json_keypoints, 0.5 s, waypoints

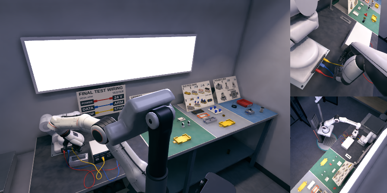R 745 48 75, 25 23 -94, -29 -91 -30, 6, tips 24 47 155, 25 87 156, 9 61 105, -14 57 93, -30 55 84. Base. Camera -213 385 921, 59 -68 -42, -75 -66 2
{"arm": {"points": [715.5, 20.0, 188.3, 749.1, 59.9, 79.5, 741.4, 36.1, 71.5], "thumb": [24.4, 46.5, 155.0], "index": [25.2, 87.0, 156.4], "middle": [8.8, 61.3, 105.1], "ring": [-14.1, 56.8, 93.3], "little": [-30.2, 55.4, 84.2]}, "base": [0.0, 0.0, 0.000]}

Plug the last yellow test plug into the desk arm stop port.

{"arm": {"points": [679.3, 34.3, 242.4, 715.4, 82.7, 136.4, 702.3, 42.0, 122.8], "thumb": [23.4, 32.0, 156.0], "index": [23.1, 100.6, 156.4], "middle": [8.8, 61.5, 105.5], "ring": [-14.2, 56.9, 92.8], "little": [-30.2, 55.5, 83.4]}, "base": [0.0, -0.1, 0.000]}
